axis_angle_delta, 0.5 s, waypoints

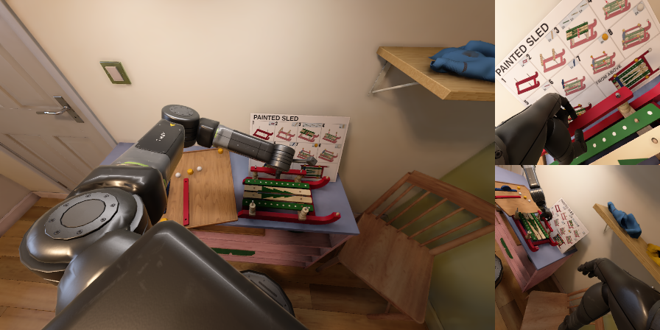R 472 -401 409, 0 0 -100, 57 82 0, 96, tips 15 -12 123, 21 106 124, 4 106 125, -13 107 122, -28 104 102. L 496 191 102, 0 -1 -100, -87 -49 0, 8, tips 17 -31 107, 18 -62 108, 6 -45 63, -10 -43 56, -22 -41 51. Base. Head 34 49. Camera 59 43 657, 54 37 -75, 57 -82 0

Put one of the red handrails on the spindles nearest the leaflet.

left position: 0.0 0.0 -0.3; gripper: 0.4; thumb: 0.1 -0.1 0.0; index: 0.1 0.3 -0.1; middle: 0.0 0.0 0.0; ring: 0.0 0.1 0.0; little: 0.1 0.0 0.0
base: 0.0 0.0 0.0
head: -0.1 0.0
